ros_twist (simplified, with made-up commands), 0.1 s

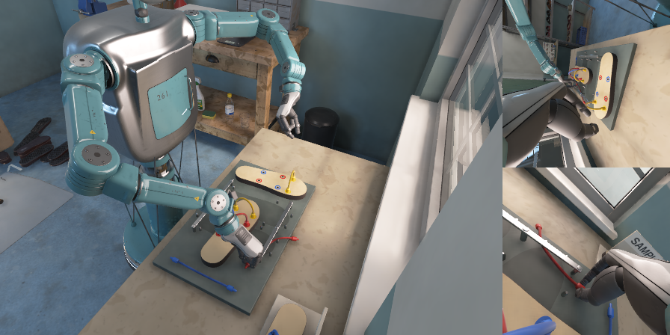R 593 -291 34, 0 1 -100, 99 -13 0, 1, tips 15 35 124, 16 58 126, 7 44 65. L 527 178 165, 56 -9 -82, 23 97 4, 9, tips 15 -30 124, 15 -64 126, 6 -44 75. Base. Camera 806 -745 817, -33 68 -65, 89 46 3

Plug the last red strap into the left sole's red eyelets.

right_twist: {linear: {x: -0.072, y: -0.102, z: 0.039}, angular: {x: 0.00, y: 0.00, z: 0.00}}
right_gripper: {position: 0.000}
right_thumb: {thumb_x: 0.000, thumb_y: 0.000, thumb_z: 0.000}
right_index: {index_x: 0.000, index_y: 0.000, index_z: 0.000}
right_middle: {middle_x: 0.000, middle_y: 0.000, middle_z: 0.000}
left_twist: {linear: {x: 0.000, y: 0.000, z: 0.000}, angular: {x: 0.00, y: 0.00, z: 0.00}}
left_gripper: {position: 0.009}
left_thumb: {thumb_x: 0.000, thumb_y: 0.000, thumb_z: 0.000}
left_index: {index_x: 0.000, index_y: 0.000, index_z: 0.000}
left_middle: {middle_x: 0.000, middle_y: 0.000, middle_z: 0.000}
cmd_vel: {linear: {x: 0.000, y: 0.000}, angular: {z: 0.00}}
